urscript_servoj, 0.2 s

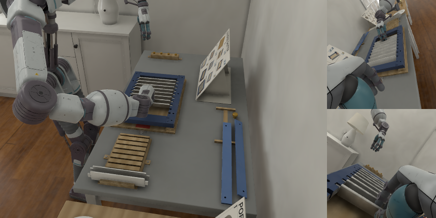R joints 54 59 -80 105 142 -34 -100, 478 -98 856, 3 52 -85, 2 85 52, 4, tips 22 45 153, 32 69 155, 6 70 155. L joints 45 107 -69 128 122 -32 -67, 342 432 992, 1 0 -100, -46 89 0, 50, tips 22 -23 153, 29 -93 155, 6 -93 154. Torso joints 555. Base. Camera 757 -1329 1736, -13 80 -59, 99 16 0
servoj([0.9360, 1.0295, -1.3998, 1.8362, 2.4842, -0.5948, -1.7370]) # right
rq_move(246) # right
set_thumb([0.022, 0.045, 0.153]) # right
set_index([0.032, 0.069, 0.155]) # right
set_middle([0.006, 0.070, 0.155]) # right
servoj([0.7934, 1.8647, -1.1962, 2.2379, 2.1336, -0.5518, -1.1619]) # left
rq_move(149) # left
set_thumb([0.022, -0.023, 0.153]) # left
set_index([0.029, -0.093, 0.155]) # left
set_middle([0.006, -0.093, 0.154]) # left
set_torso([0.555])
set_base([0.000, 0.000, 0.0000])

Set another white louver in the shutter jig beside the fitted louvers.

servoj([0.9432, 1.0488, -1.3929, 1.8532, 2.4833, -0.6020, -1.7236]) # right
rq_move(240) # right
set_thumb([0.022, 0.043, 0.153]) # right
set_index([0.032, 0.071, 0.155]) # right
set_middle([0.006, 0.073, 0.155]) # right
servoj([0.7934, 1.8654, -1.1965, 2.2389, 2.1334, -0.5512, -1.1618]) # left
rq_move(148) # left
